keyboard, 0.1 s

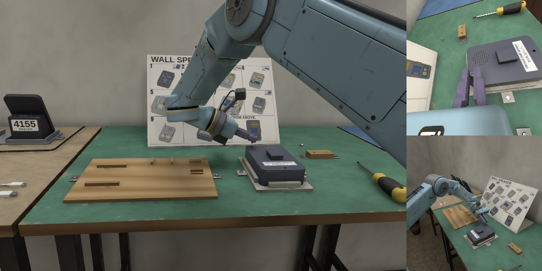R 131 216 648, 91 40 9, 10 0 -100, 8. Base. Camera 1091, 1 31 95, 100 -3 0

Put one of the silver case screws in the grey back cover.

> f3 x8
